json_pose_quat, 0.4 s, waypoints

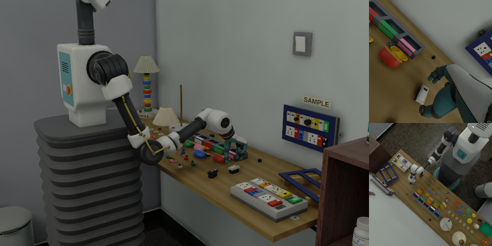R 514 -264 63, 0 0 -100, 99 15 0, 61, tips 15 9 125, 23 85 125, 6 85 125, -10 40 66, -22 39 60. Base. Camera -529 -1539 682, 51 82 -27, 85 -53 -1
{"arm": {"position": [0.514, -0.264, 0.063], "rotation": [0.000, -0.652, -0.758, 0.000], "gripper": 0.061, "thumb": [0.015, 0.009, 0.125], "index": [0.023, 0.085, 0.125], "middle": [0.006, 0.085, 0.125], "ring": [-0.010, 0.040, 0.066], "little": [-0.022, 0.039, 0.060]}, "base": [0.000, 0.000, 0.000]}

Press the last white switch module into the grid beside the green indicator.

{"arm": {"position": [0.515, -0.265, 0.046], "rotation": [0.005, -0.654, -0.756, -0.002], "gripper": 0.062, "index": [0.024, 0.085, 0.126], "middle": [0.007, 0.086, 0.125], "ring": [-0.010, 0.041, 0.065], "little": [-0.021, 0.039, 0.060]}, "base": [0.000, 0.000, -0.001]}
